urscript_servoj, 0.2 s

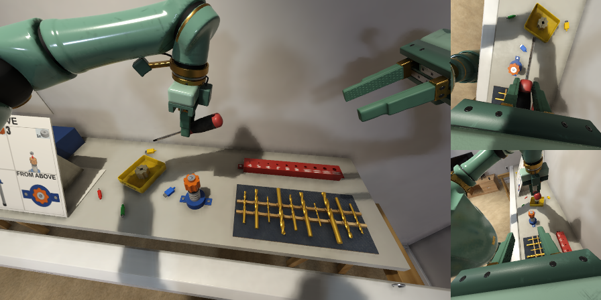R joints 82 57 -41 110 -82 96 119, 412 -162 394, 0 83 -56, 100 1 1, 48. L joints 111 28 -89 95 -131 135 107, 478 143 272, 1 18 -98, 100 0 1, 26. Torso joints 344. Base. Camera 146 10 525, 72 9 -69, 12 -99 0
servoj([1.4302, 0.9996, -0.7215, 1.9215, -1.4261, 1.6692, 2.0838]) # right
rq_move(144) # right
servoj([1.9362, 0.4806, -1.5463, 1.6552, -2.2933, 2.3495, 1.8689]) # left
rq_move(195) # left
set_torso([0.344])
set_base([0.000, 0.000, 0.0000])

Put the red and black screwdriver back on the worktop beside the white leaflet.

servoj([1.4312, 0.9989, -0.7221, 1.9220, -1.4269, 1.6694, 2.0849]) # right
servoj([1.9401, 0.5763, -1.6193, 1.6601, -2.3223, 2.3129, 1.7850]) # left
rq_move(255) # left
set_base([0.000, 0.000, 0.0001])
